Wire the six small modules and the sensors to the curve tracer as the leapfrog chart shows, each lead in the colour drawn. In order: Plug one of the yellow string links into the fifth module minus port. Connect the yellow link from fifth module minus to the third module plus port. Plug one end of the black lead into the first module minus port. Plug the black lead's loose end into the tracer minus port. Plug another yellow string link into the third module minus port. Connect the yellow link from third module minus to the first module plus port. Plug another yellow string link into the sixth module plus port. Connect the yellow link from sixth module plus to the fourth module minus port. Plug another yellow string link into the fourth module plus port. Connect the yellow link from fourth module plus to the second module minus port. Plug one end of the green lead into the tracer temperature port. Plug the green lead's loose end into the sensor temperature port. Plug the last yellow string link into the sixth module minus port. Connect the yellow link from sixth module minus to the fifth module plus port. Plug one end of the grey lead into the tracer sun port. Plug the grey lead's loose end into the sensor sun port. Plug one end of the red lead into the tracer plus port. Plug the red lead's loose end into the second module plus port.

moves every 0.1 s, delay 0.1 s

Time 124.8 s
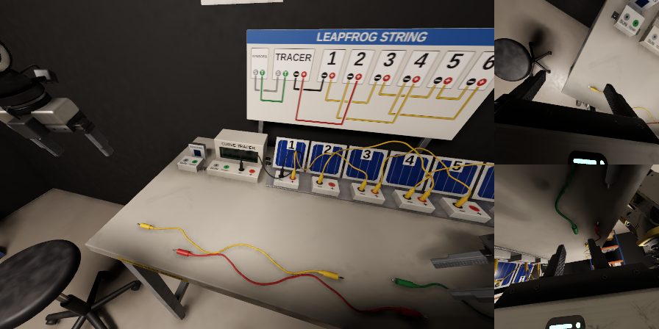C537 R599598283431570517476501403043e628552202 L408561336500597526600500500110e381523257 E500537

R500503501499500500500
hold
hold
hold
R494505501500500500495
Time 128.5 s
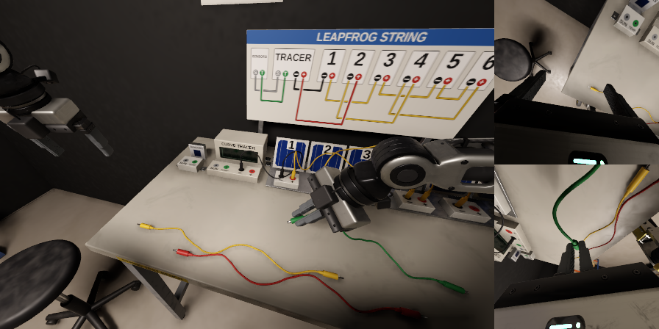C537 R530587310453586518524532408010e620523273 L408561336500597526600500500110e381523256 E500537

R448500535516482484500
R450500535517481483500
R452500533517480483500
R454499533517481484500e435491519
R461500534517481484500
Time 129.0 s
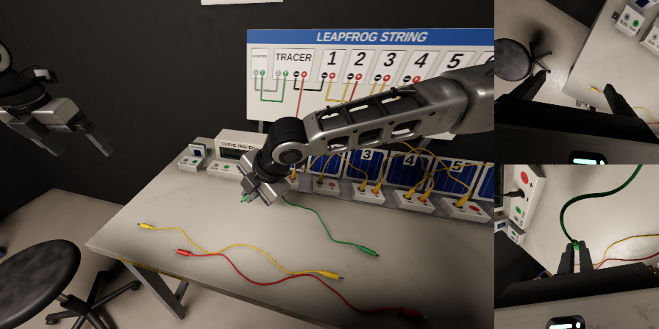C537 R502588328471591530564542435010e585514297 L408561336500597526600500500110e381523257 E500537

R469500537517481483500
R480501540517480483500
R489502544517480483500e469503502
R496503546517481483500e475504501
R499502547517481483500e479508502
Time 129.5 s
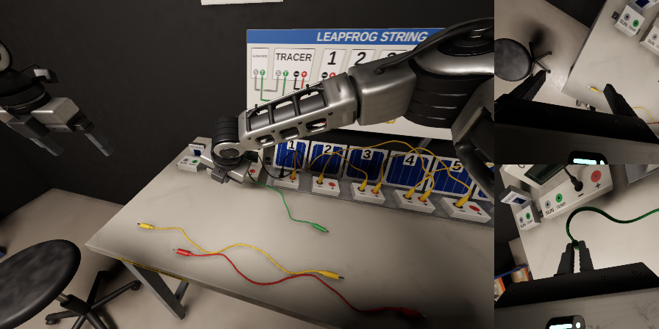C537 R487588347484585549592532475010e560513301 L408560336500597526600500500110e381523257 E500537

R501503547516481483500e482510502
R501504547515482484500
R499505544513486487500
R499507539510490491500e491527505
R500509530506494494500e494526504
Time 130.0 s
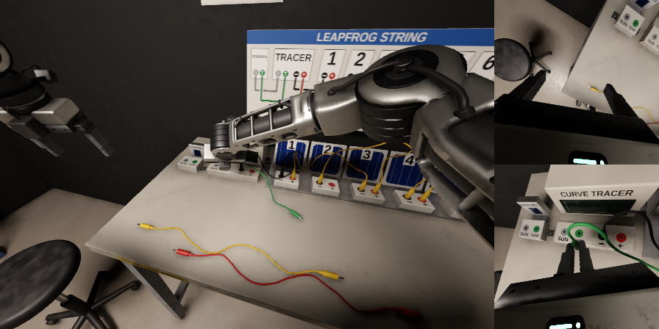C537 R486591370488574567599506512010e550520302 L408561336500597526600500500110e381523257 E500537

R501511521e495524503
R501509512e498518502
R501508505e501512501
R501505501
R501504500
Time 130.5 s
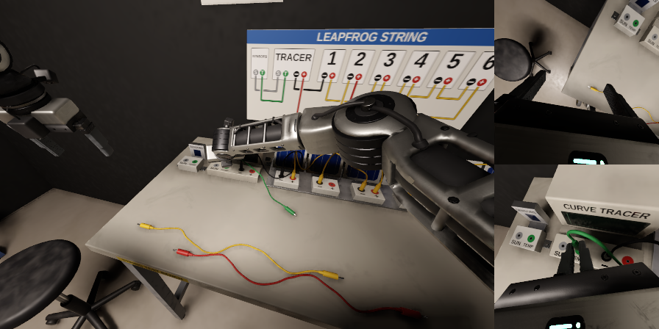C537 R485595380487571570598500517010e548531303 L408561336500597526600500500110e381523256 E500537

hold
hold
hold
hold
R501501500
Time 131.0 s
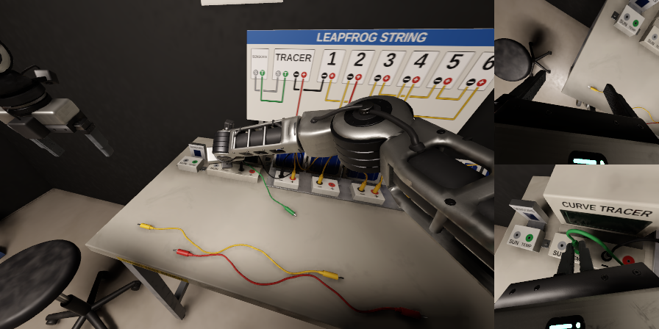C537 R485596380488571570598500517010e547532303 L408561336500597526600500500110e381523257 E500537

R501502500501500500500
R501504500
R500506500
R500507500
R500508500
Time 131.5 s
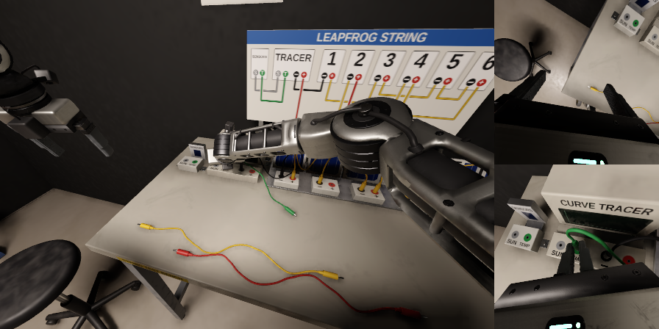C537 R485598380488570570598500517010e548533304 L408561336500597526600500500110e381523257 E500537

R501511500499500500500
R502514499497500499500
R502517499
R502518498497500499500
R502515498498500499500
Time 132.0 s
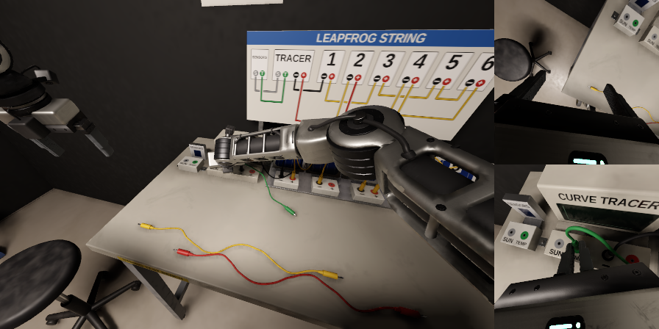C537 R485601380487570570598500518010e547535304 L408561336500597526600500500110e381523257 E500537

R502511498499500500500
R501505499500500500500
R501499501
R500498501
R500497501500501500500
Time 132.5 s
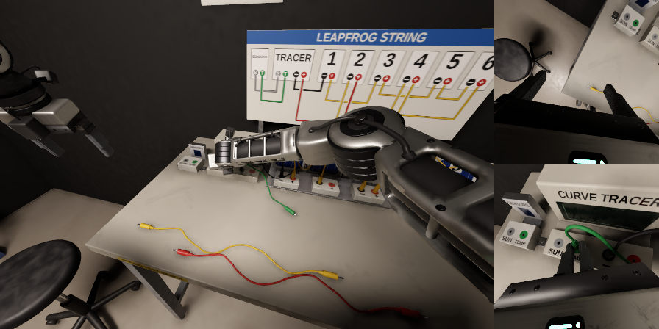C537 R485602380487570570598500518010e548535304 L408561336500597526600500500110e381523256 E500537

hold
hold
R500500500500500500500
hold
hold
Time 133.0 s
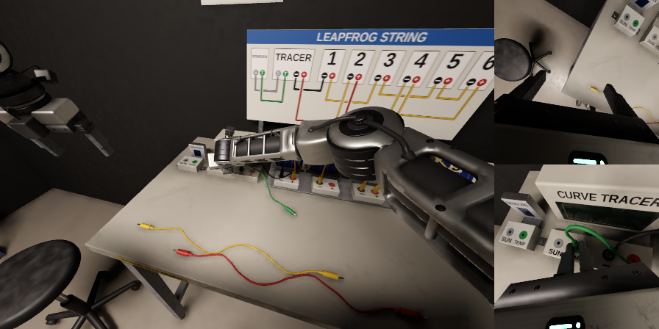C537 R485602380487570570598500517010e547535304 L408561336500597526600500500110e381523256 E500537

hold
R500499500501500500510 L506502500499499499500
R500499500501500500516 L515505500497497498500
R501498500 L528509500493494497500
R501499498 L540512501490492495500
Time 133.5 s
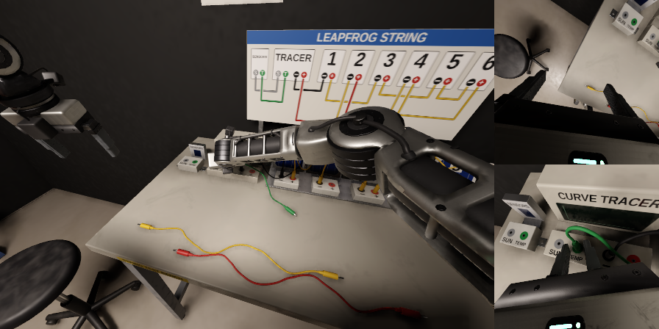C537 R485601380487569571598500517026e547535304 L412562336501597523600498503110e382523258 E500537

R502494493 L551515501488490494500
R503488486 L558516501486488493500e524491535
R509481477499500500500 L561516501486488493500e528492536
R516478469497501499500 L561516501487488493500e530496535
R527478463495502499500 L561515501487489493500
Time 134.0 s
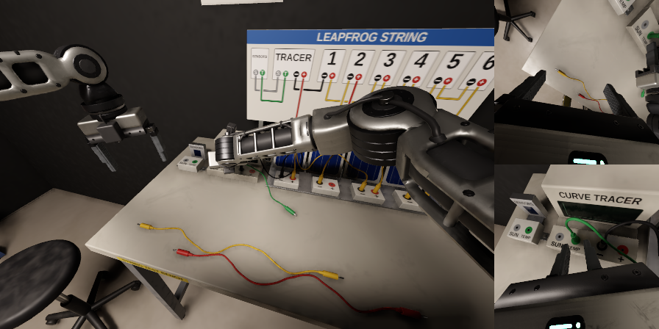C537 R488595372487570570598500517026e553529304 L441570337510599500596490525110e393518275 E500537

R535480458493502500503e541468493 L561514501487489493500
R543482458492502500500e546469489 L562514501487489493500
R548483461491503499503e547475486 L562514501487489493500
R552485469491503498500e549480482 L562514502487489493500
R557485478491503499504e551484478 L562514502487489493497
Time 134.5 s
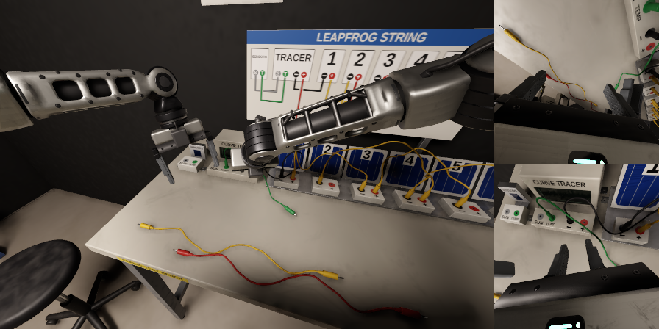C537 R509584351491578561599501513033e575513299 L474578337524595479587488547110e412521293 E500537

R561485485491503499500e553488473 L562514502488489493500
R563485489491503499505e552493470 L562514502488488493482
R564485491492502499500e550498466 L561516503487488493500
R564485492492502499505e546501464 L560517503487488493471
R565485492491503499500e542505463 L557519502487488493500
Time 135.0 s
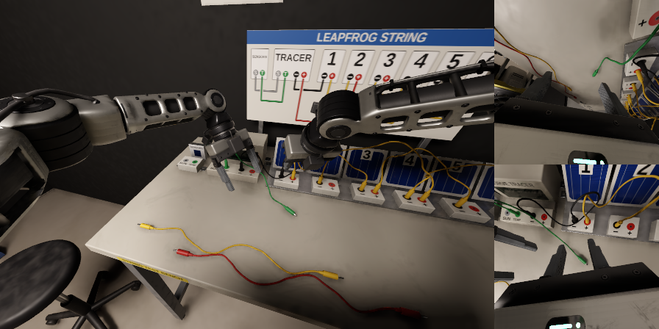C537 R542576344494586550600501509047e603508284 L508586338542583464574492567074e436531303 E500537

R564484492491503499504e537508464 L552520503488489493485
R564484492492503499500e532510465 L541520503490491494500
R565485492492503499505e527512467 L529519502493494496500
R565485491492503499500e522512470 L515517502497496498500
R563484492492502499503e517511474 L506514501
